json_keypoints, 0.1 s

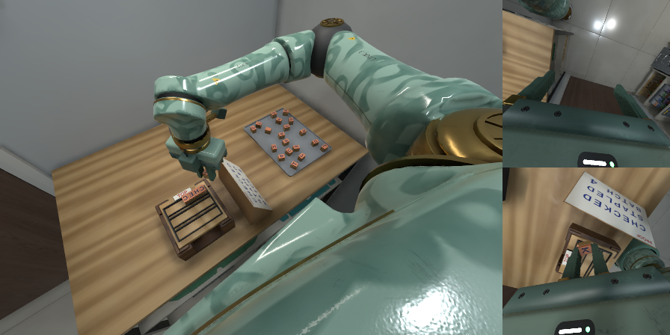R 398 -127 150, 0 -1 -100, -85 -53 0, 21. L 334 462 348, 0 0 -100, 0 100 0, 110. Base. Head -40 56. Camera 130 -46 558, 43 -36 -83, -65 -76 0
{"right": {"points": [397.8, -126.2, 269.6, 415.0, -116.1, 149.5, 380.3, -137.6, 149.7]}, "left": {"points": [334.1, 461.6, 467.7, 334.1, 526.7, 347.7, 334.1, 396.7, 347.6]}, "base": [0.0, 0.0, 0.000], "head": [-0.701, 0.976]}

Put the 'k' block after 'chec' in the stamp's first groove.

{"right": {"points": [403.7, -73.1, 262.2, 414.0, -71.3, 142.2, 394.3, -74.9, 142.2]}, "left": {"points": [334.1, 461.7, 467.6, 334.0, 526.7, 347.6, 334.1, 396.7, 347.6]}}
